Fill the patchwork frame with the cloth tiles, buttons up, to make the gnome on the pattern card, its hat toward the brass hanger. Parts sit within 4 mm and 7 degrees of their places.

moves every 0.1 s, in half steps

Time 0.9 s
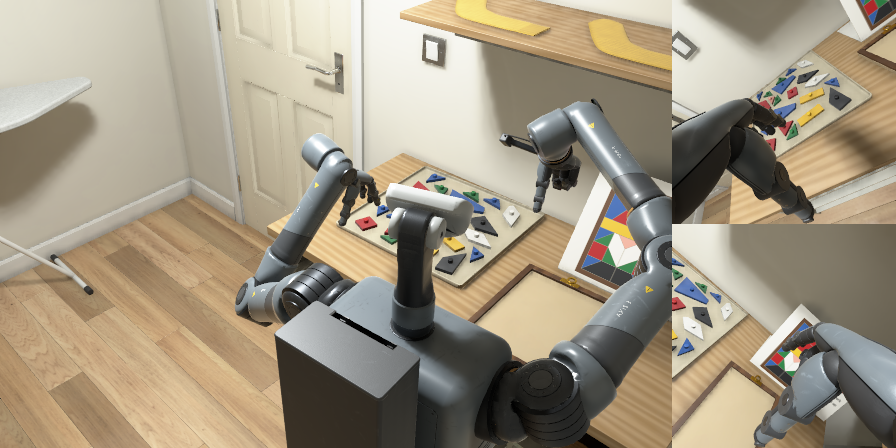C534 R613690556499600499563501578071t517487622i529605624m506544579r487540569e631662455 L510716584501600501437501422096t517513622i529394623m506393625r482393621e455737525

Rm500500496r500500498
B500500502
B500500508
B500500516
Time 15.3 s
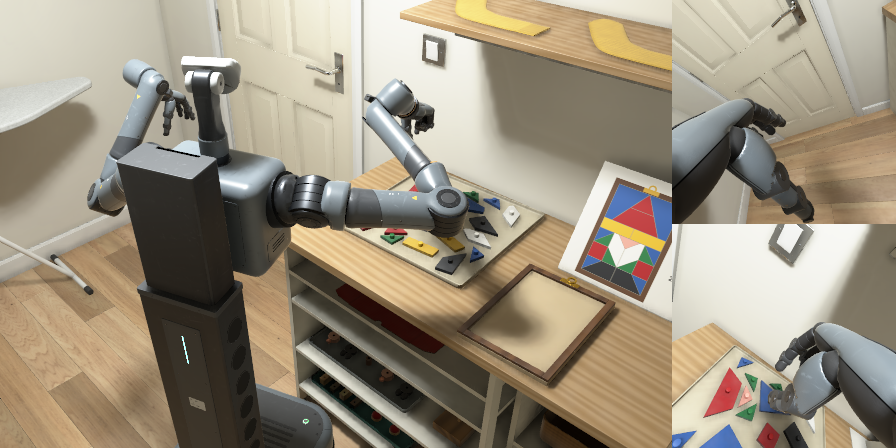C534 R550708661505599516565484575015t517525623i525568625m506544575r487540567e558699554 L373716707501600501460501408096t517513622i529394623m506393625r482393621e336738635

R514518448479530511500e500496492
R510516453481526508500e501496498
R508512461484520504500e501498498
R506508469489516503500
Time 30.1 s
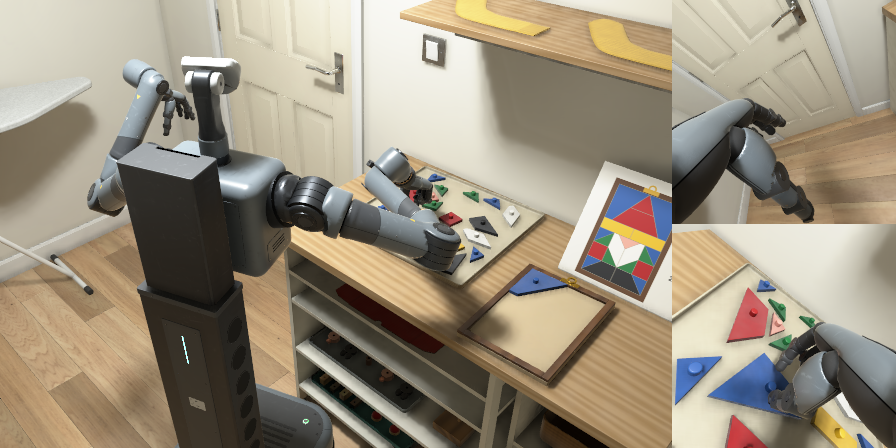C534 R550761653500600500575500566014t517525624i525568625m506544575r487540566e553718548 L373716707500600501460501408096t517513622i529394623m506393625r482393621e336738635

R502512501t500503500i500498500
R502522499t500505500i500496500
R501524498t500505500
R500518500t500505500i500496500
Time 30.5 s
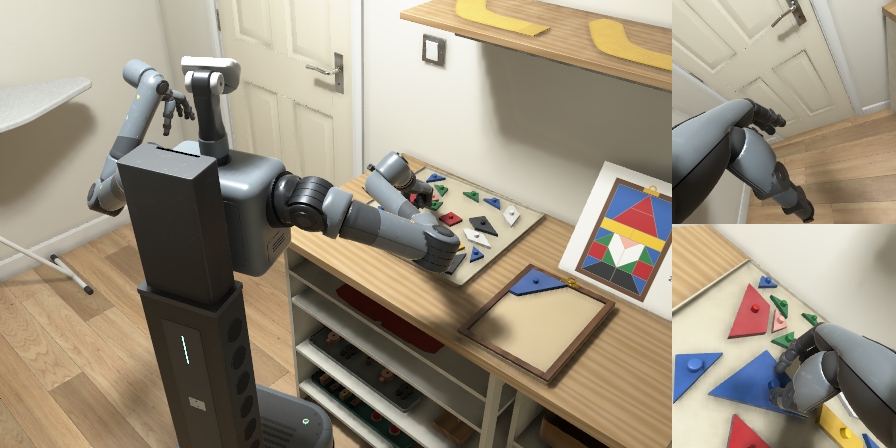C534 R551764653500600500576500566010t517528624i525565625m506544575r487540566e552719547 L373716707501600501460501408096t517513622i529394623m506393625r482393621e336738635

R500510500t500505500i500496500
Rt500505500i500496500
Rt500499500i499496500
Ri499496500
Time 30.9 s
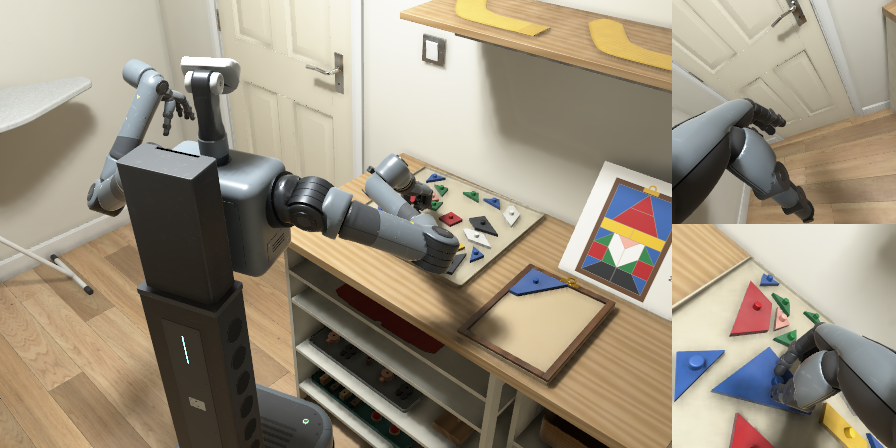C534 R550766653500600500576500566003t517533624i525560625m506544575r487540566e552720547 L373716707501600501460501408096t517513622i529394623m506393625r482393621e336738635

Ri499496500
R500498500t500504499i500498499
R500482500t501506499i500498499m500500498r500500498e506486502
R501464498i500498499m500500497r500500497
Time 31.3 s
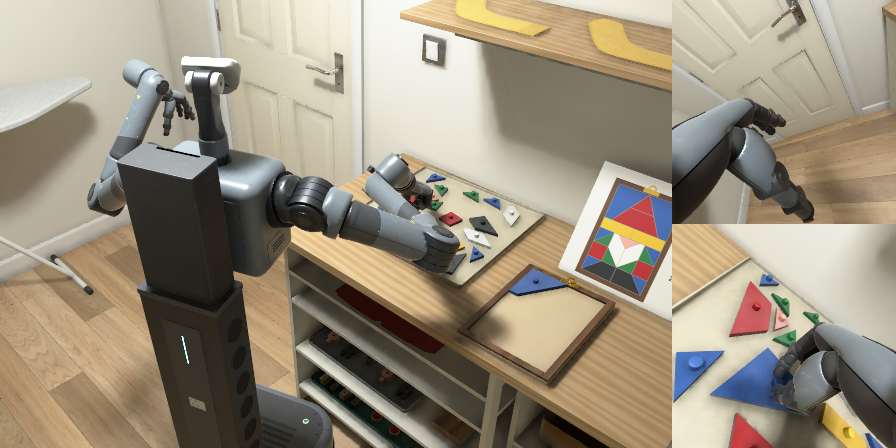C534 R551766653500600500576500565002t516532624i524558625m506544574r487540566e553719547 L373716707501600501460501408096t517513622i529394623m506393625r482393621e336738635

R503450495501502498500m500500497
R512444487500504500500m500500497r500500498
R530460466500512500500r500501498
R550482445500518500500
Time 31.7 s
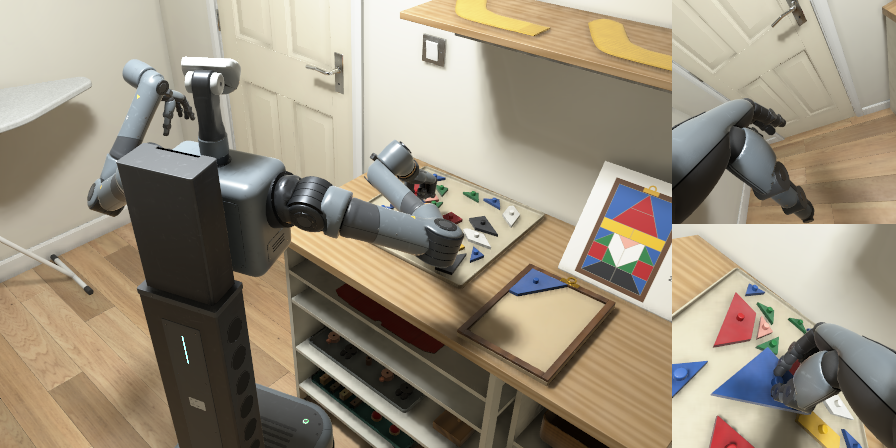C534 R554754649500600500578500562001t517534624i525559625m506544570r487541563e554713544 L373716707501600501460501408096t517513622i529394623m506393625r482393621e336738635

R569494425500524500500
R579498413500528500500
R582500410500530500500
R582500410498532499500
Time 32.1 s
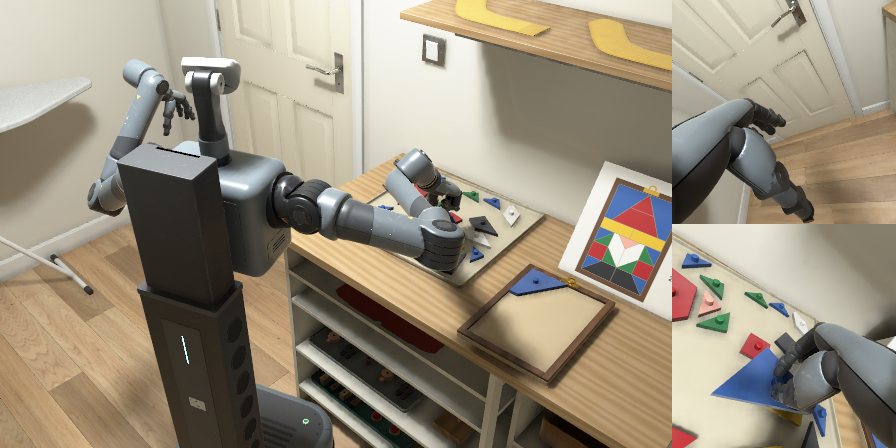C534 R570754631500600501589500545001t517534624i525559625m506544570r487541562e551703528 L373716707501600501460501408096t517513622i529394623m506393625r482393621e336738635

R584500408498532499500
R587500407498530499500
R585500406498530499500
R585500406498532499500
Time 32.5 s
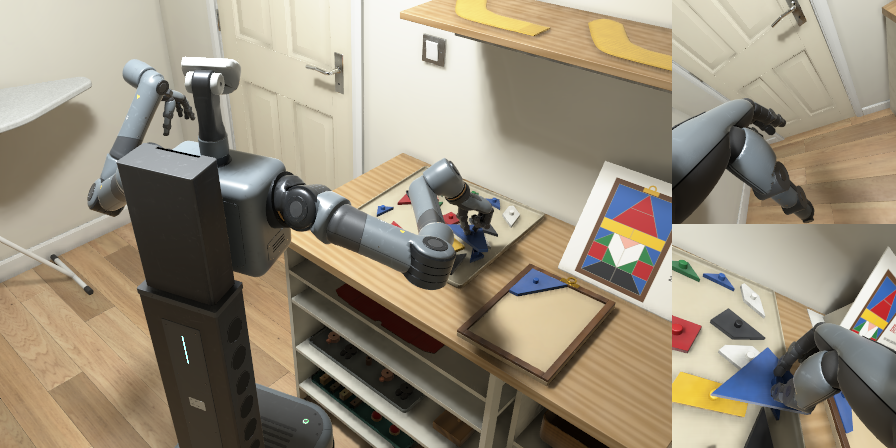C534 R589753611500600500597500524001t517534624i525559625m506544570r487541562e545706516 L373716707501600501460501408096t517513622i529394623m506393625r482393621e336738635

R585500406500532500500e475518469
R584502408501532498500e478512474
R584502408499532498500e484508481
R587502407498532499500
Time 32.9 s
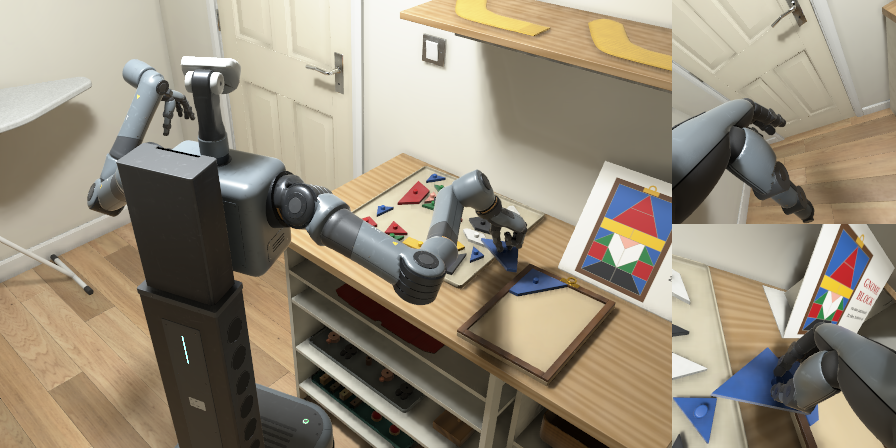C534 R607753591500600501600500500001t517534624i525559625m506544570r487541562e540709510 L373716707501600501460501408096t517513622i529394623m506393625r482393621e336738635

R585502406498532499500
R584500408498530499500
R584500408500530500500e503496503
R584500410501530498500e510490509
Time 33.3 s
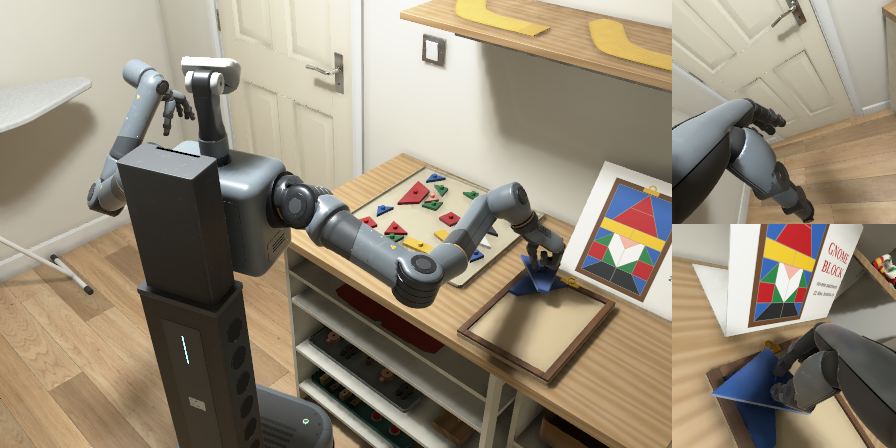C534 R623754573499600500598501480001t517534624i525559625m506544570r487541562e539710509 L373716707501600501460501408096t517513622i529394623m506393625r482393621e336738635

R581502412499530498500e511492513
R575506418499528498500e517494521
R558514437498522499500
R538522458498514499500
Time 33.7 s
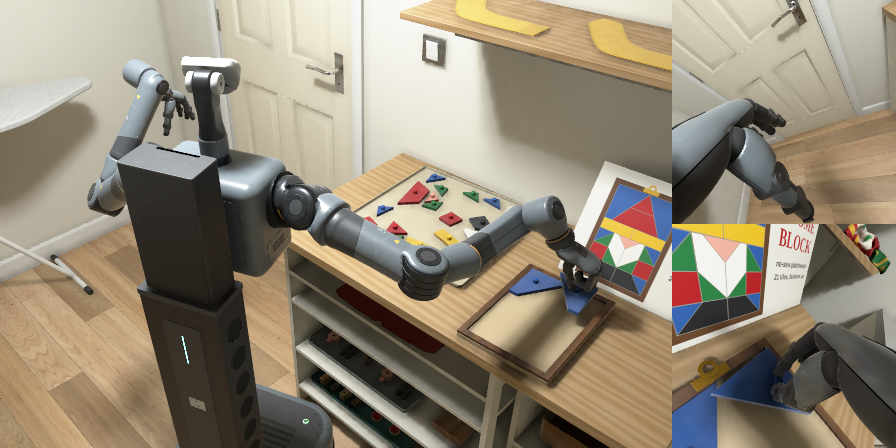C534 R641755553499600500591501458001t517534624i525559625m506544570r487541562e543708513 L373716707501600501460501408096t517513622i529394623m506393625r482393621e336738635

R520522480501508498500
R506518493
R500510500
hold
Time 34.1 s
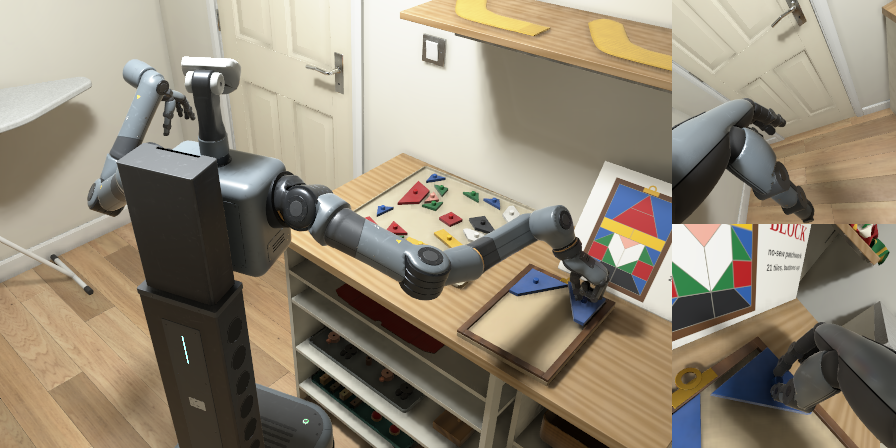C534 R644759551500600500589500455001t517534624i525559625m506544570r487541562e543710515 L373716707501600501460501408096t517513622i529394623m506393625r482393621e336738635

hold
hold
R499504502499500498500
R499508504
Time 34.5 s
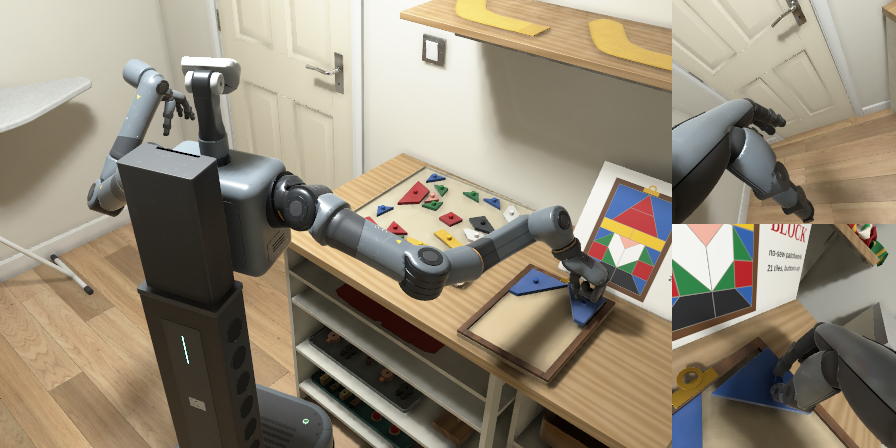C534 R644760551501600500589499455001t517534624i525559625m506544570r487541562e543710515 L373716707501600501460501408096t517513622i529394623m506393625r482393621e336738635

R499510504
R499508502
R498510499
R500510500
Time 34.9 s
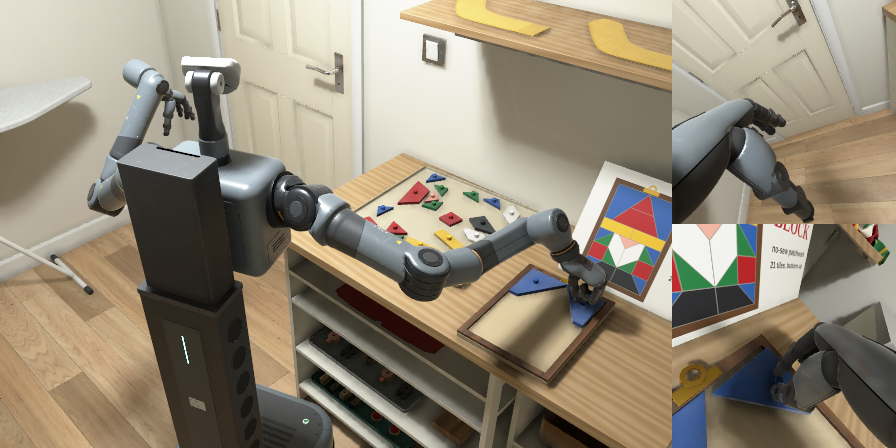C534 R644762551501600500589499455001t517534624i525559625m506544570r487541562e543711515 L373716707501600501460501408096t517513622i529394623m506393625r482393621e336738635

R503506503
R507504504
R509502504
R507502504
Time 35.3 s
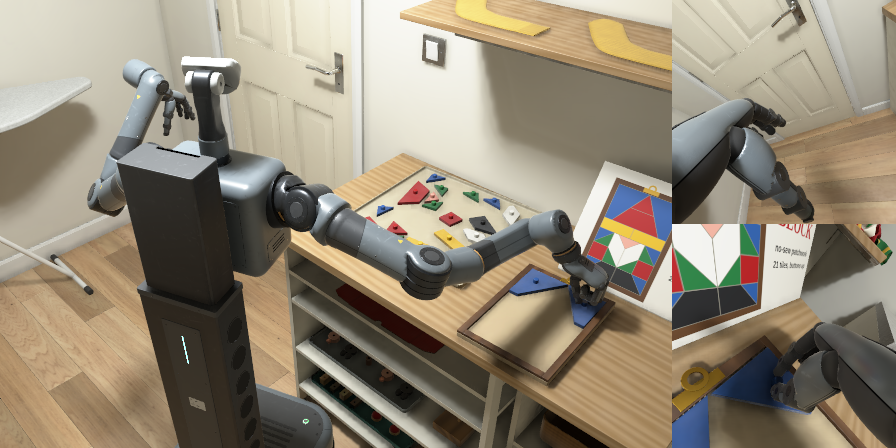C534 R645763552501600500589499455001t517534624i525559625m506544570r487541562e544711516 L373716707501600501460501408096t517513622i529394623m506393625r482393621e336738635

R504502501
R502504501
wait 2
Rt500503499
Rt500501500i500499500
R500498500t500499500i500501500
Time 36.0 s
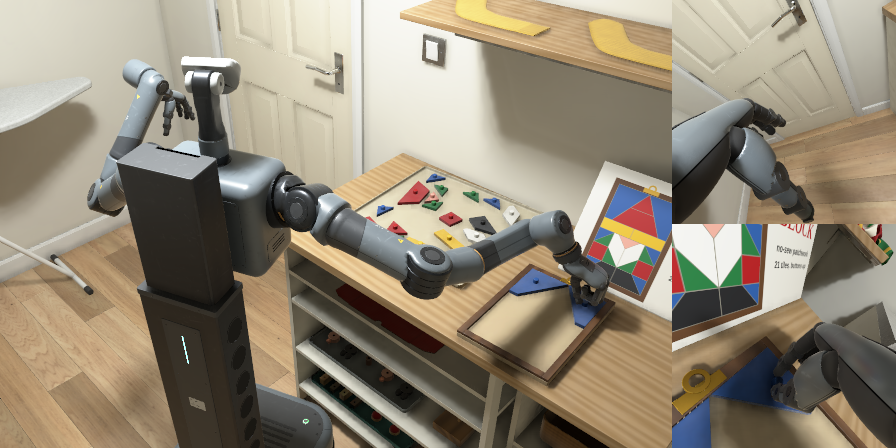C534 R646764553501600500589499455001t516533624i525559625m506544570r487541562e544711517 L373716707501600501460501408096t517513622i529394623m506393625r482393621e336738635

R500496500
Rt500498500i500502500
R500496500t500498500i500503500
R498488499t500496500i500504500
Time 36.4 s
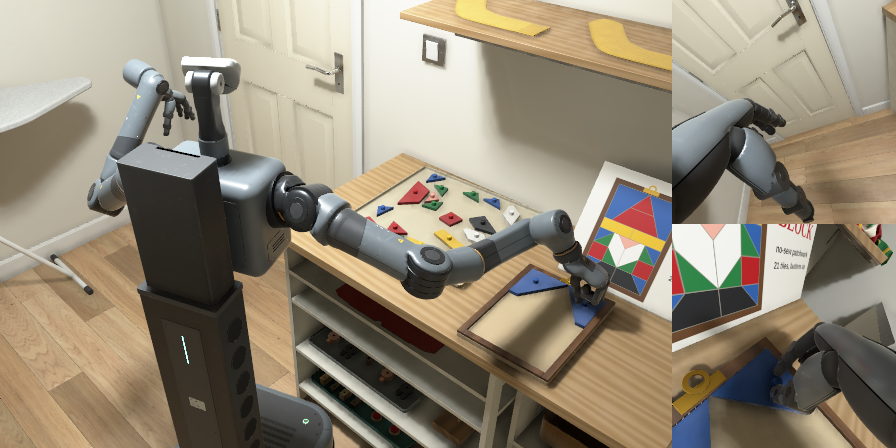C534 R646763552501600500589499455005t516531624i525561625m506544570r487541562e544711517 L373716707501600501460501408096t517513622i529394623m506393625r482393621e336738635

R498480499500498500500t501494500i501507500m500500502r500499502
R495470505500494500500m500500504r500499503
R487466511500490500500r500499504
R466476528500476500500m500500503e483490471
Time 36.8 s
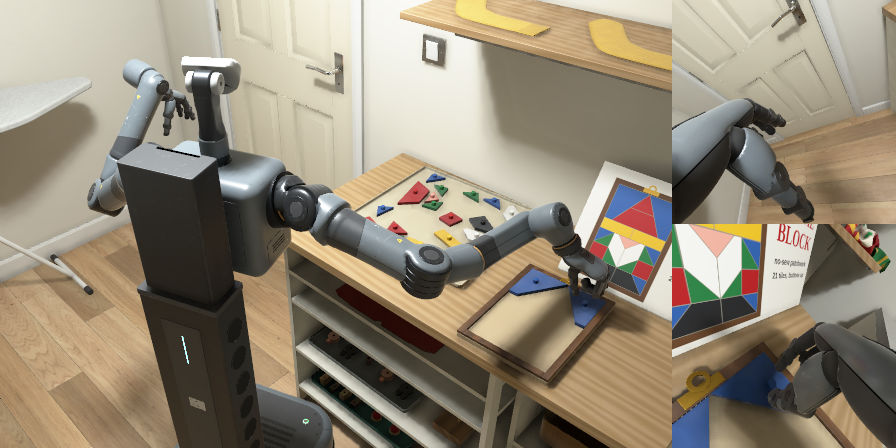C534 R644757554501600500591499459013t517526624i525567625m506544573r487540565e543709515 L373716707501600501460501408096t517513622i529394623m506393625r482393621e336738635

R445490545500460500500e473498460
R425496559500446500500e465506453
R411500570499436502500e460508454
R405500576499432502500e465506462
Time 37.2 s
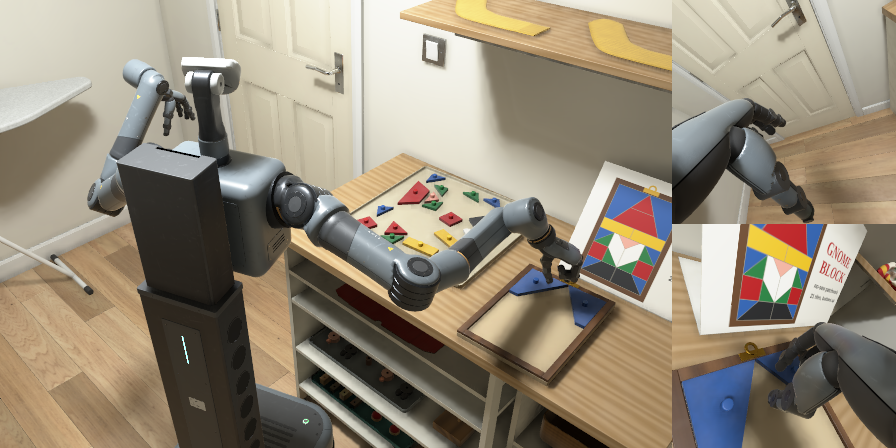C534 R629756566502600499600498495014t517525624i525568625m506544575r487540566e536710505 L373716707501600501460501408096t517513622i529394623m506393625r482393621e336738635

R405500578499432502500e467502467
R405502576501432502500e476500475
R407502577501430502500e482494481
R405502576499430502500
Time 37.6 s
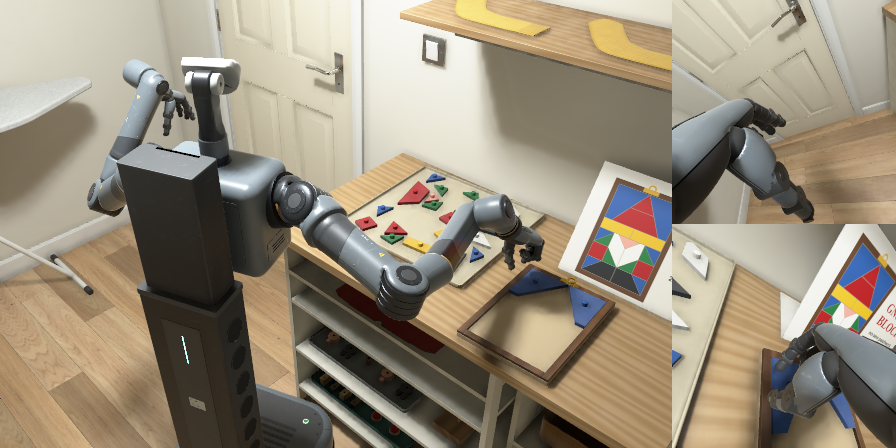C534 R609756582502600500589499545014t517525624i525568625m506544575r487540566e531709500 L373716707501600501460501408096t517513622i529394623m506393625r482393621e336738635

R405500578499430502500
R405500578501430502500
R405500576501430502500e514484510
R405500576499432502500e523478516
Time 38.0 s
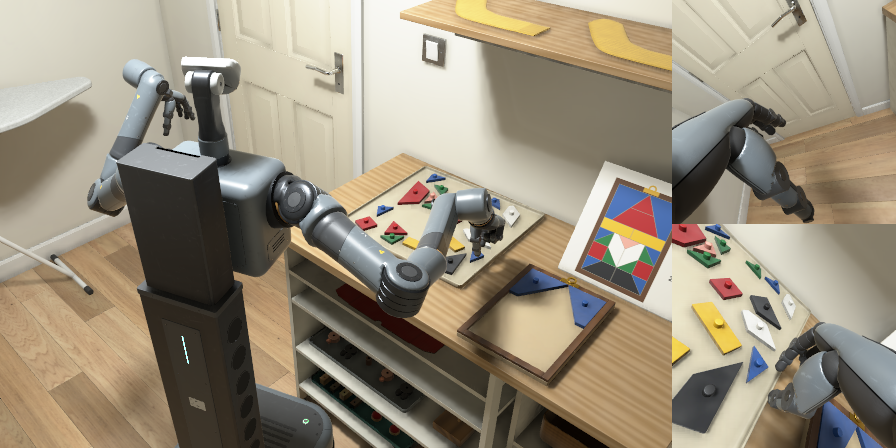C534 R591756597501600500560499580014t517525624i525568625m506544575r487540566e532707500 L373716707501600501460501408096t517513622i529394623m506393625r482393621e336738635

R407500577499432502500e532476527
R407500579501430502500e538480537
R405502578501430502500e544476547
R405500576499430502500
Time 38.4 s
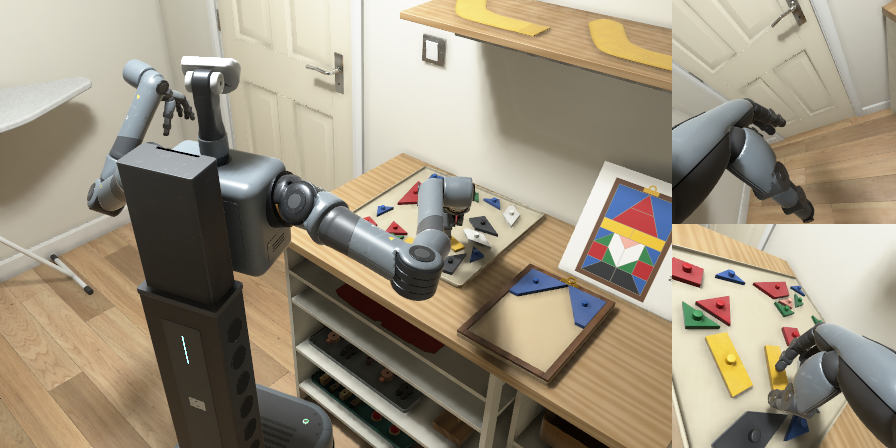C534 R570756614501600500513500599014t517525624i525568625m506544575r487540566e540701507 L373716707501600501460501408096t517513622i529394623m506393625r482393621e336738635

R408500575499432502500
R423500566501442502500
R436502555501452502500e537460565
R442502547501458502500e530452566
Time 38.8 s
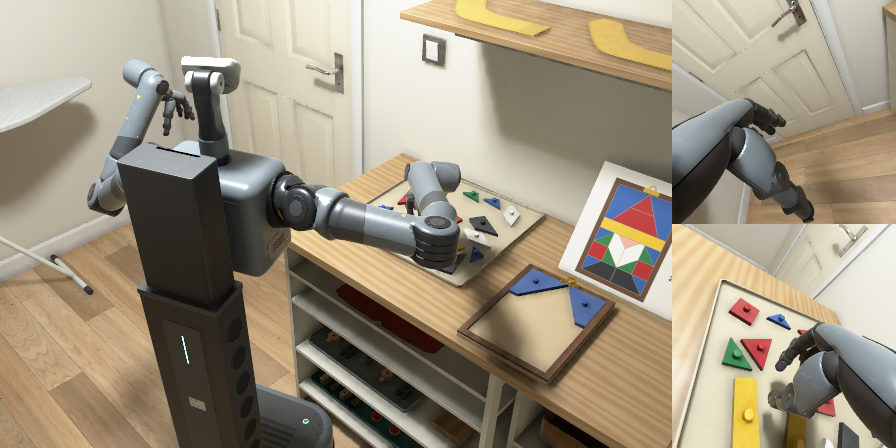C534 R550757630501600499463501593014t517525624i525568625m506544575r487540566e549693522 L373716707500600501460501408096t517513622i529394623m506393625r482393621e336738635

R449508544502460501500e527492563
R451514543502462501500
R457518538501468502500
R471518523499478502500
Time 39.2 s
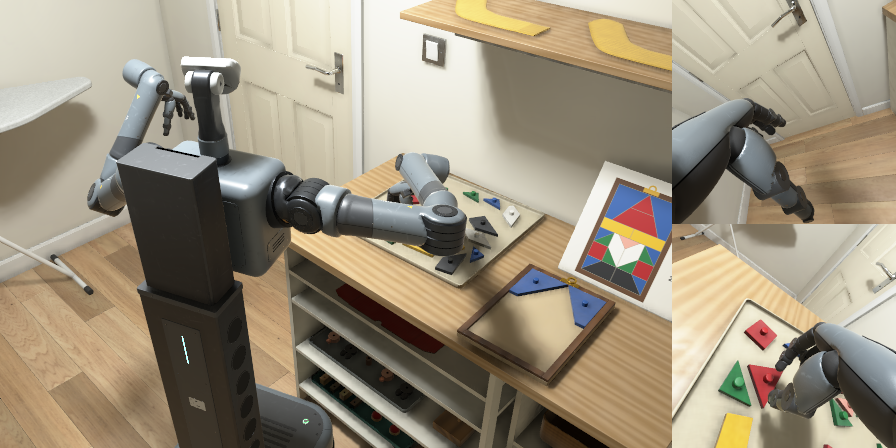C534 R539759639500600500438500579014t517525624i525568625m506544575r487540566e554698534 L373716707500600501460501408096t517513622i529394623m506393625r482393621e336738635

R486512513500488500500
R495506505
hold
hold
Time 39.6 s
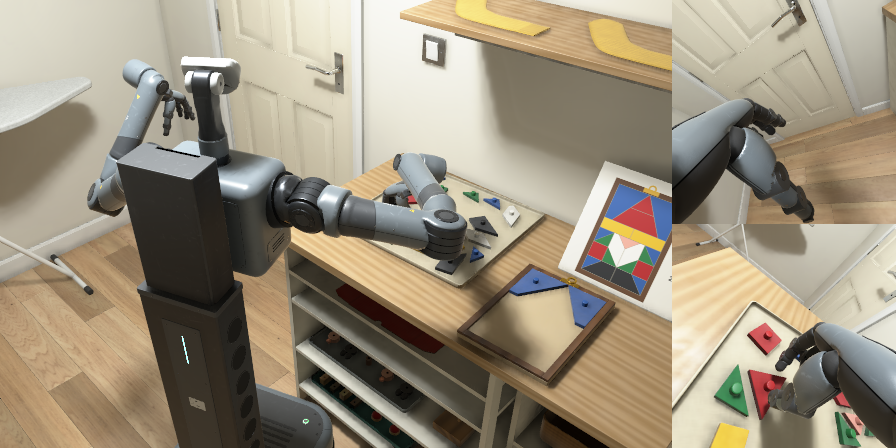C534 R537761641500600500434500575014t517525624i525568625m506544575r487540566e554702537 L373716707501600501460501408096t517513622i529394623m506393625r482393621e336738635

hold
R498510499t500506500i500495500
R496522499
R498524499i500495500
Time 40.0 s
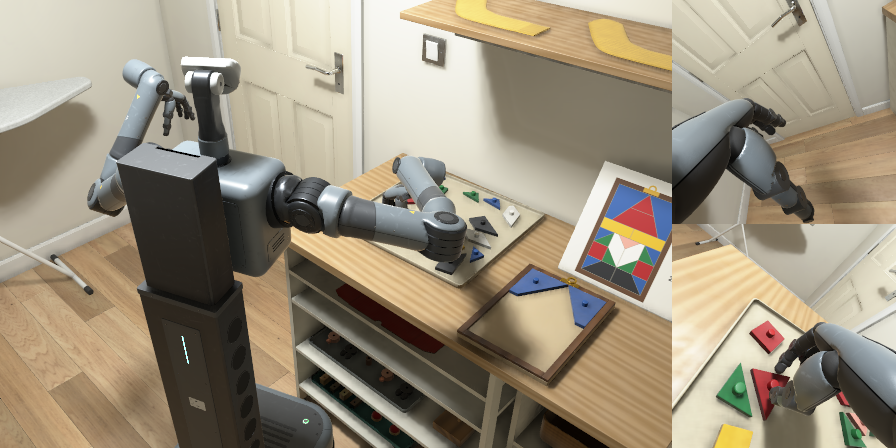C534 R536764641500600500434500576007t517530624i525564625m506544575r487540566e554703537 L373716707501600501460501408096t517513622i529394623m506393625r482393621e336738635

R500518500t500505500i500495500
Rt500502500i500495500
Rt500499500i500495500
Ri500494500
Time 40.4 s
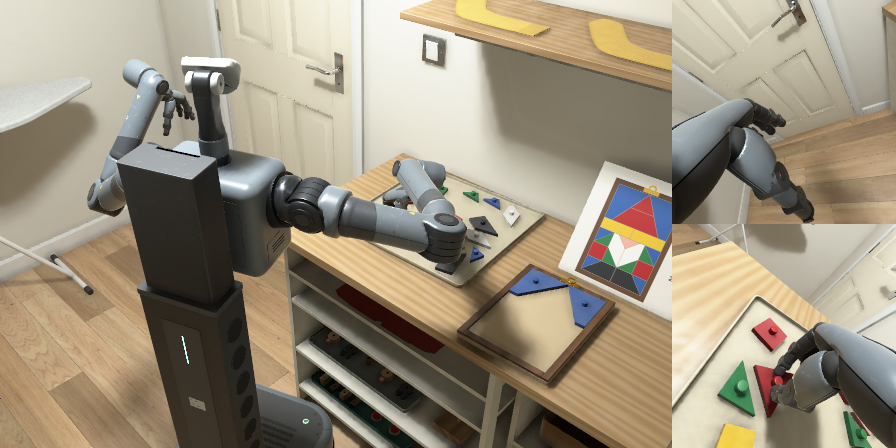C534 R536766641500600500434500576003t517531624i525559625m506544575r487540566e554704537 L373716707501600501460501408096t517513622i529394623m506393625r482393621e336738635

Rt500504499i500497499
Rt500506499i500498499m500500498r500500498
R500498500t500507499i500497499m500500497r500500497
R500482500i500496499m500500497
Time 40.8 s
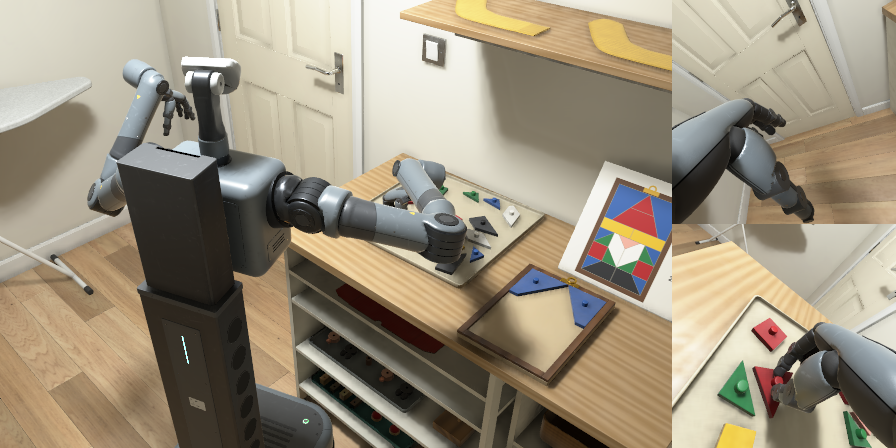C534 R536765641500600500434500576001t516534624i524558625m506544572r487540564e554704537 L373716707501600501460501408096t517513622i529394623m506393625r482393621e336738635

R500464500t501504499m500500497r500501498
R505452495500504500500
R513448489500512500500
R528462479500524500500e492432469 Le500500500
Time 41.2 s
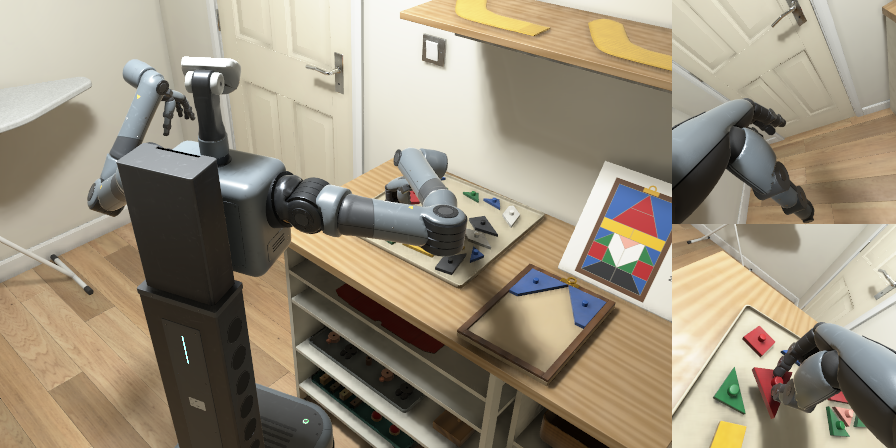C534 R538756640500600500438500578001t516533624i524558625m506544570r487541563e554698534 L373716707501600501460501408096t517513622i529394623m506393625r482393621e336738635

R540482467500534500500e484432459
R545494462500540500500e477472444
R552500458500546500500e474536435
R560502454500550500500e467554427
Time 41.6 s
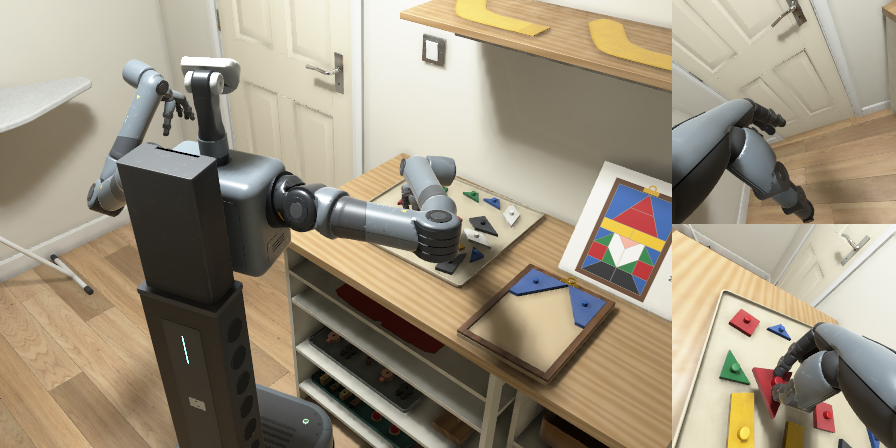C534 R548754632500600500463500593001t516533624i524558625m506544570r487541563e550693523 L373716707501600501460501408096t517513622i529394623m506393625r482393621e336738635

R571500444500558500500e461544430
R579500436498568499500e456536433
R586500432498574499500
R589500430501576498500
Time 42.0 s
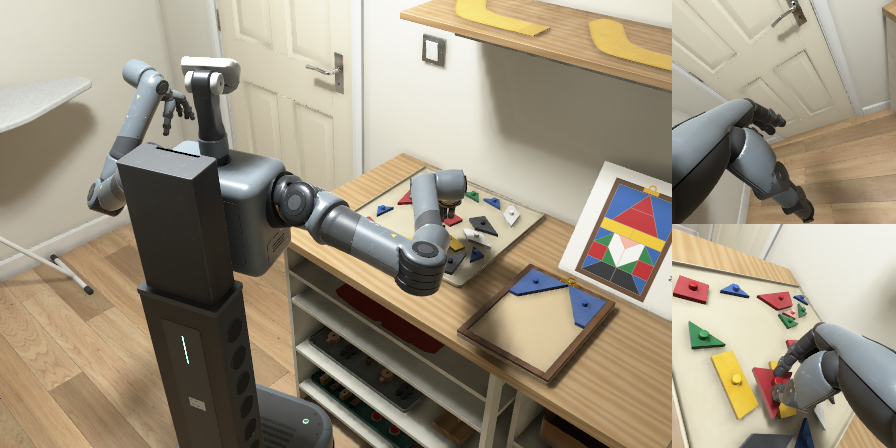C534 R567753617500600500519500598001t516533624i524558625m506544570r487541563e540702508 L373716707501600501460501408096t517513622i529394623m506393625r482393621e336738635

R589502430501576498500
R589502430498576499500
R589502430498576499500
R589502430498576499500
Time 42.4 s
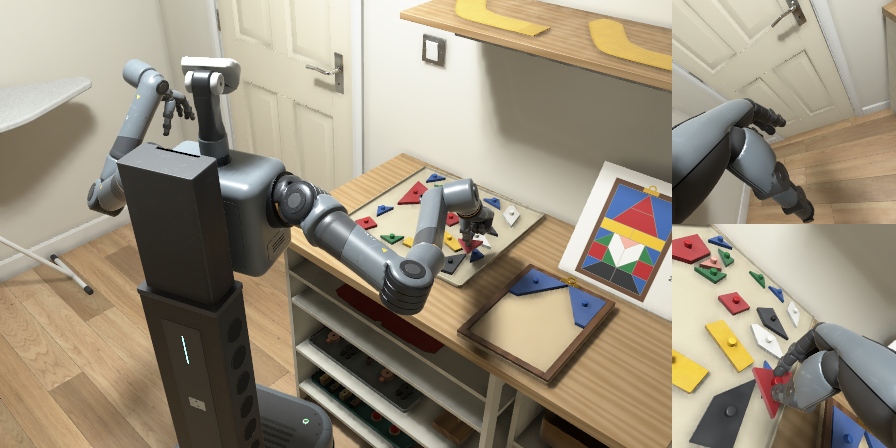C534 R586753601500600500569500573001t516533624i524558625m506544570r487541563e533707501 L373716707501600501460501408096t517513622i529394623m506393625r482393621e336738635

R589502430498576499500e494514498
R589502430499576498500e503508505
R589502430499576498500e511506513
R589502430498576499500e519504522
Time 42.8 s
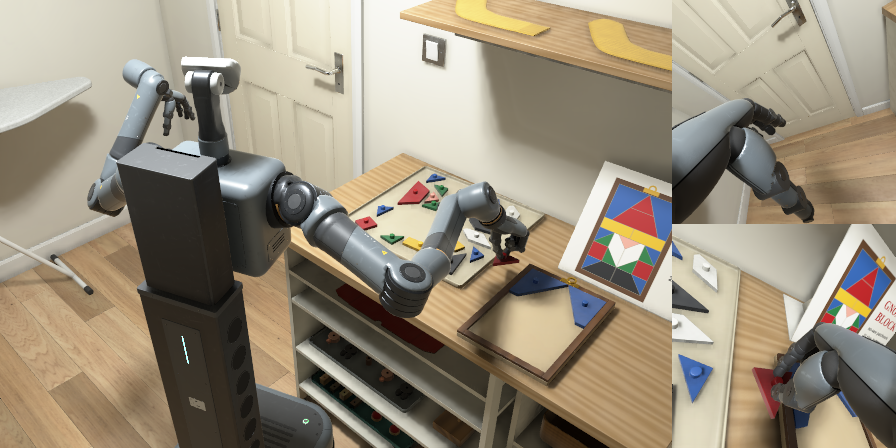C534 R606753586500600500597500524001t516533624i524558625m506544570r487541563e533710502 L373716707501600501460501408096t517513622i529394623m506393625r482393621e336738635

R590500433498576499500e526500527
R590502433499576498500e531496533
R586504432499574498500e533492538
R581506435498572499500e536492545
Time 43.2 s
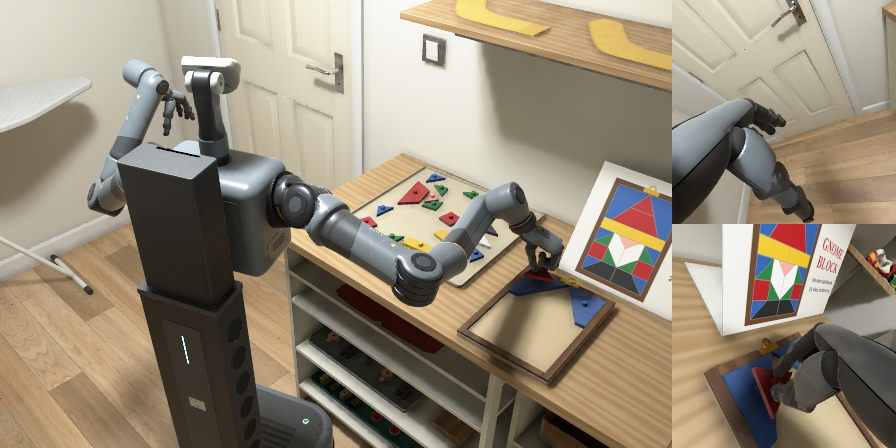C534 R622754573500600500597500476001t516533624i524558625m506544570r487541563e539709509 L373716707501600501460501408096t517513622i529394623m506393625r482393621e336738635

R568512447498560499500e534490544
R549520463498542499500
R529522477498524499500
R511518490499510498500
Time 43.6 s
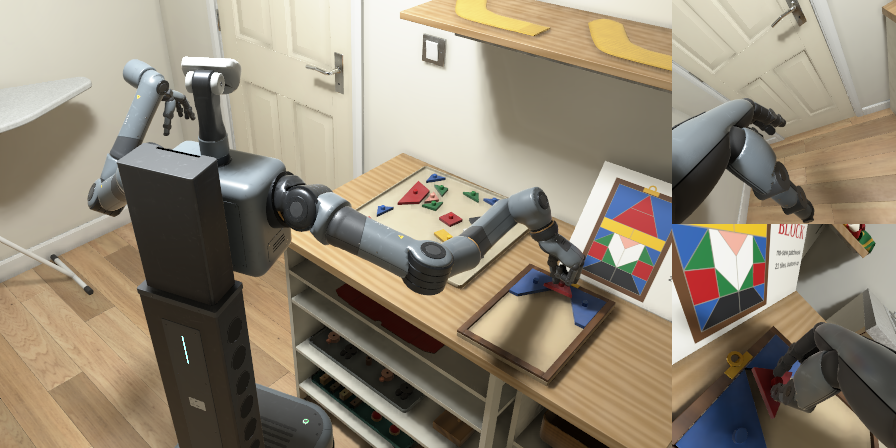C534 R634758563500600500583500444001t516533624i524558625m506544570r487541563e545708516 L373716707501600501460501408096t517513622i529394623m506393625r482393621e336738635

R502512499
hold
R500502500500500500500
hold
hold
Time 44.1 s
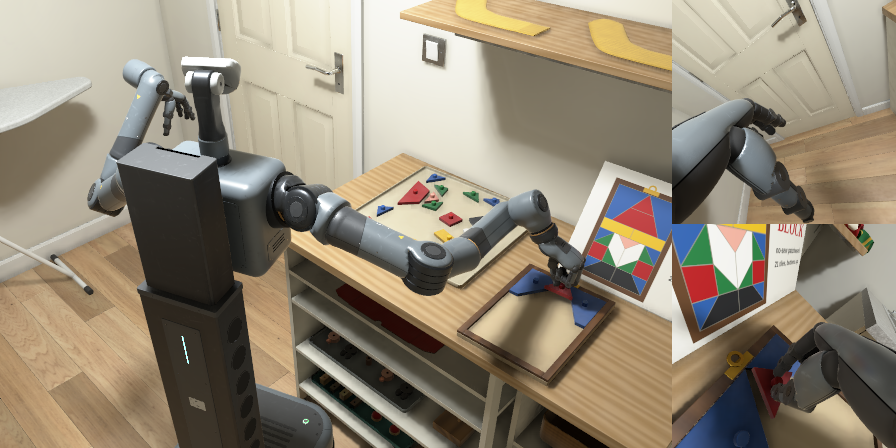C534 R634759564501600500583499444001t516533624i524558625m506544570r487541563e545708517 L373716707501600501460501408096t517513622i529394623m506393625r482393621e336738635

R499500502500504500500
R499502504500512500500
R501504504500512500500
R501506502
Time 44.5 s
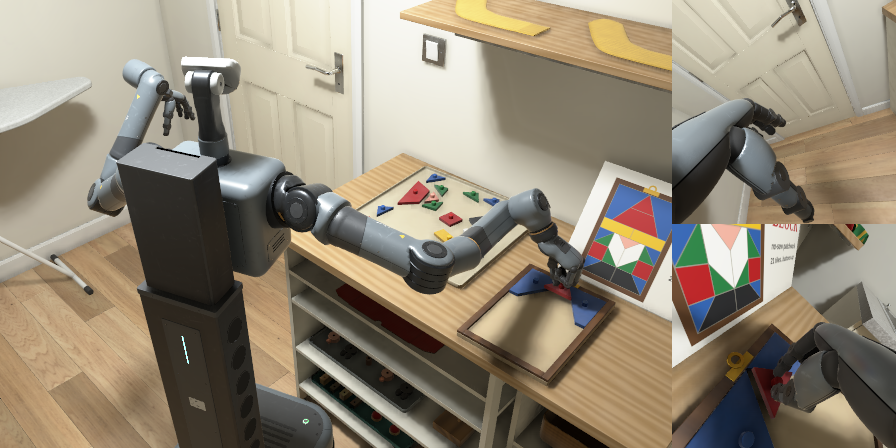C534 R634760564501600500579499439001t516533624i524558625m506544570r487541563e546709518 L373716707501600501460501408096t517513622i529394623m506393625r482393621e336738635

R500506500
R498508499
R500510500
R500510500
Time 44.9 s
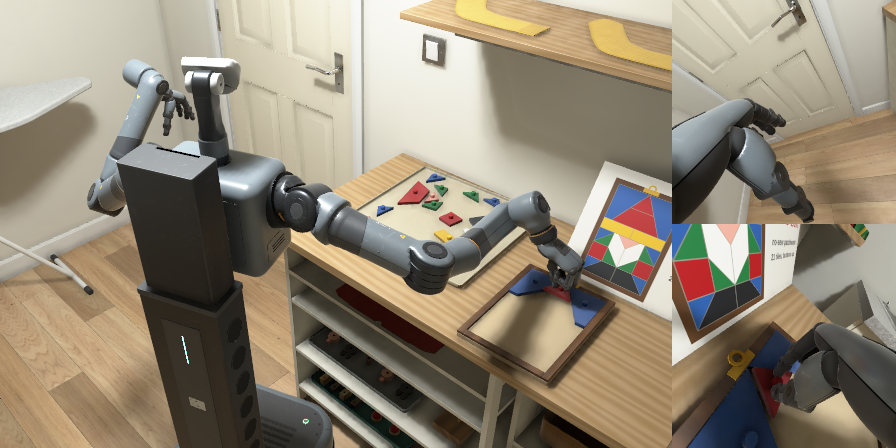C534 R634761564500600500579500439001t516533624i524558625m506544570r487541563e546709519 L373716707501600501460501408096t517513622i529394623m506393625r482393621e336738635

R501508502
R503506503
R503504503
R503502505
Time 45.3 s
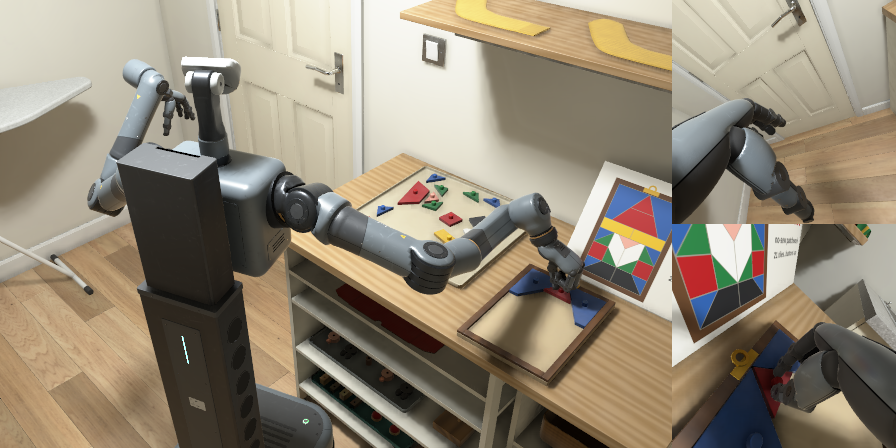C534 R635763565500600500579500439001t516533624i524558625m506544570r487541563e546710519 L373716707501600501460501408096t517513622i529394623m506393625r482393621e336738635

R501502504
R499504502
R500504500
hold
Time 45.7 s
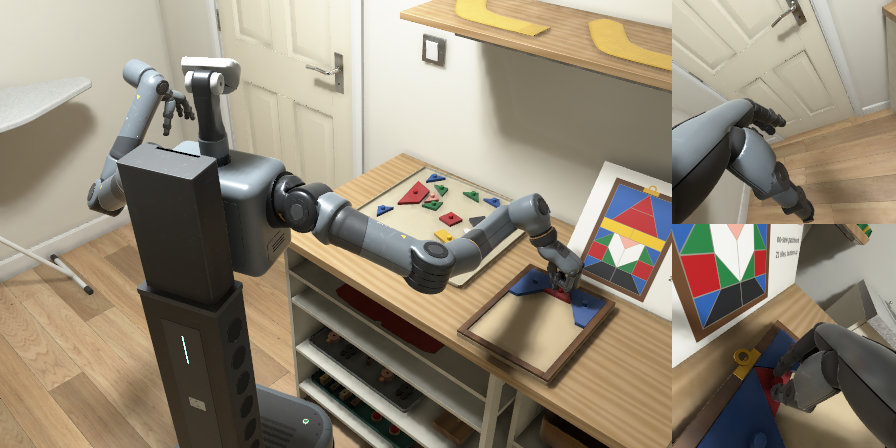C534 R635764565501600500579499439001t516533624i524558625m506544570r487541563e546710520 L373716707501600501460501408096t517513622i529394623m506393625r482393621e336738635

hold
R500500500t502503500i500497499r500500499
R500498500t501501500i500499500r500500499
Rt500499500i500501500r500500501
R500496500t500499500i500502500r500500501
Rt500498500i500502500
R500496500t500497500i500503500
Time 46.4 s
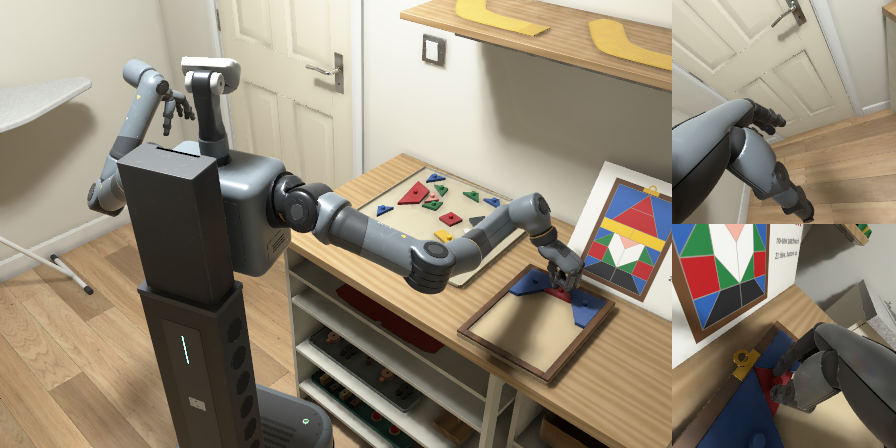C534 R635763565500600500579500439003t516532624i525560625m506544570r487541563e546710520 L373716707501600501460501408096t517513622i529394623m506393625r482393621e336738635

R500490500t500494500i501507500m500500501r500500501
R500482500t500494500i501508500m500500503r500499502
R498472508i500505500m500500504r500499503
R495466519500498500500
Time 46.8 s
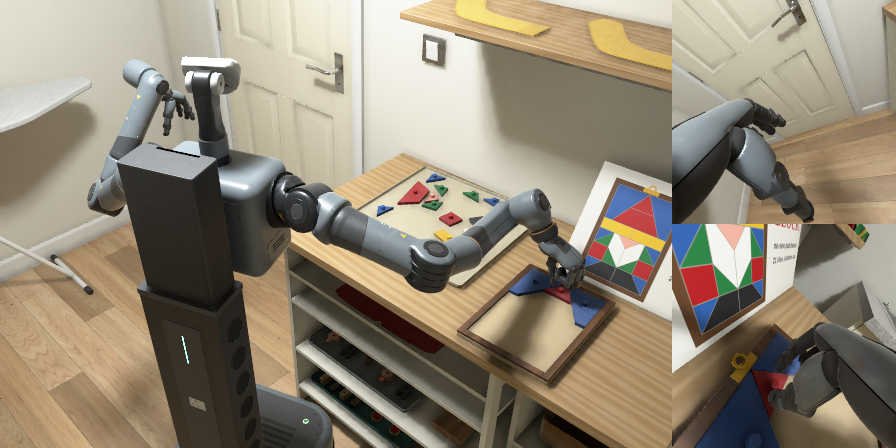C534 R635759566501600500579499439014t516525624i525568625m506544573r487540565e546709520 L373716707501600501460501408096t517513622i529394623m506393625r482393621e336738635

R486472546500494500500r500500502e511484513
R477488572499490502500m500500501
R470496598500486500500
R462498614500482500500
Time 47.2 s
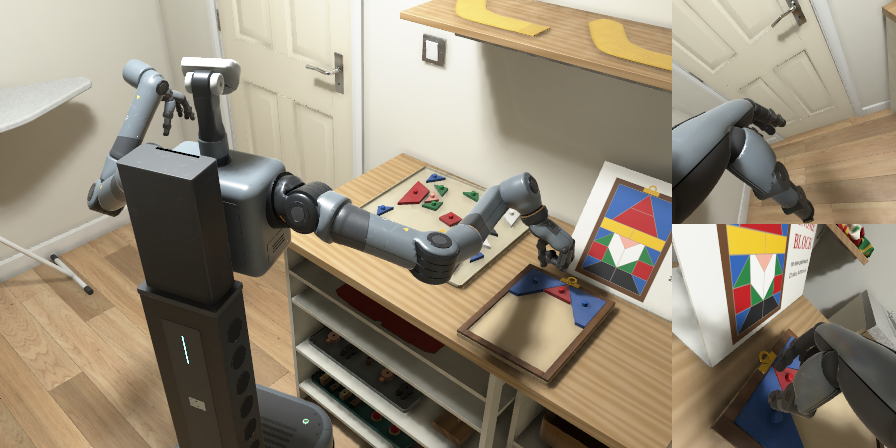C534 R631756577500600500582500443014t516525624i525568625m506544574r487540567e549707525 L373716707501600501460501408096t517513622i529394623m506393625r482393621e336738635

R456498619500480500500
R452498618502480501500
R449500615502480501500
R445500614500480500500e511518559
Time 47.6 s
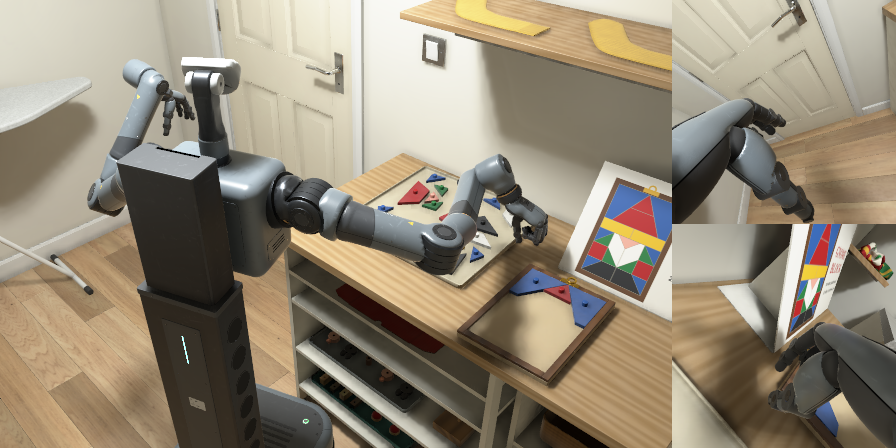C534 R620756606500600500591500458014t516525624i525568625m506544575r487540567e553711537 L373716707500600501460501408096t517513622i529394623m506393625r482393621e336738635

R441500613500482500500e510518565
R438500610502482501500
R435500607502480501500
R433500604500480500500
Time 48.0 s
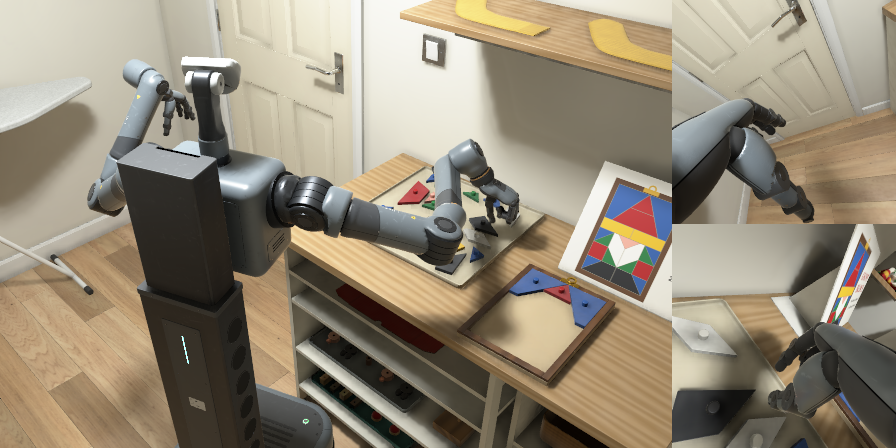C534 R608756628500600500595500469014t516525624i525568625m506544575r487540567e554716551 L373716707500600501460501408096t517513622i529394623m506393625r482393621e336738635

R430500602500480500500
R426500600502480501500
R421500597502482501500e488514569
R417500594500482500500e486510571
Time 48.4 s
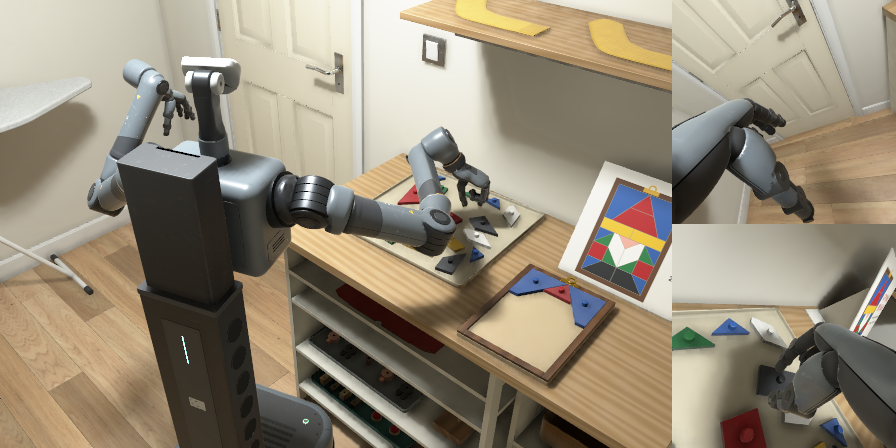C534 R592756650500600500599500484014t516525624i525568625m506544575r487540567e552720567 L373716707500600501460501408096t517513622i529394623m506393625r482393621e336738635

R416500592500482500500e481510572
R412500591501480502500e477512572
R408502590502480501500e473508571
R407508585500482500500
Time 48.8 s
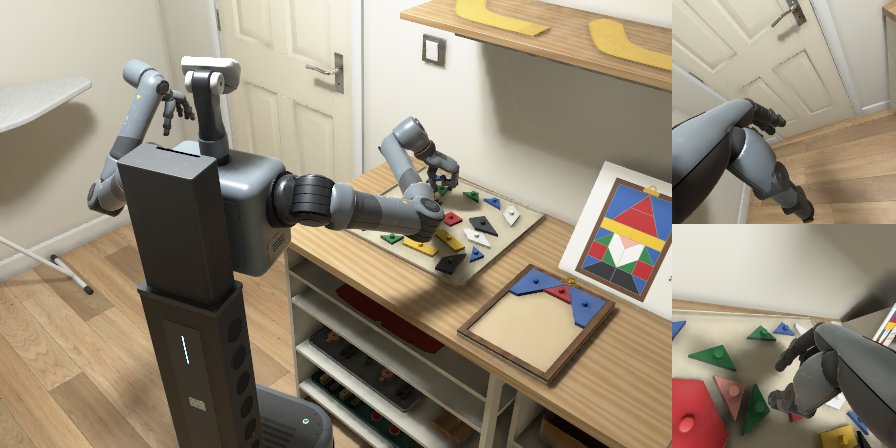C534 R571756673500600500600500500014t516525624i525568625m506544575r487540567e547722583 L373716707500600501460501408096t517513622i529394623m506393625r482393621e336738635

R417514573500484500500
R431520556502486501500
R456522534502490501500
R479518517
